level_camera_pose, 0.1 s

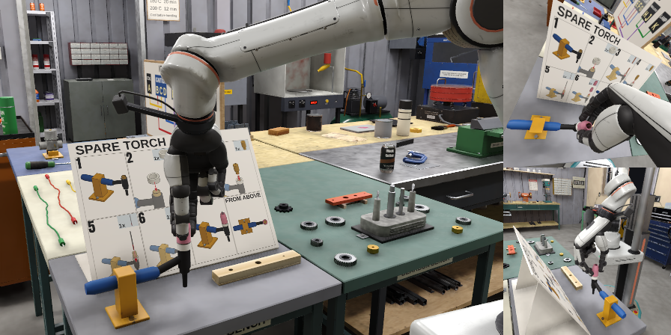R -120 315 779, 0 97 -25, -10 25 96, 18, tips 22 46 177, 34 85 178, 9 86 178, -14 61 79, -31 59 72. Base. Camera 459, 0 25 97, 100 -1 0
R470579445500597475490525596018t500500500i500500500m500500500r500500500l500500500 B500500500

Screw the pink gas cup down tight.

R470579445491597476534526590003t500515496i499493498m499491497l501500500
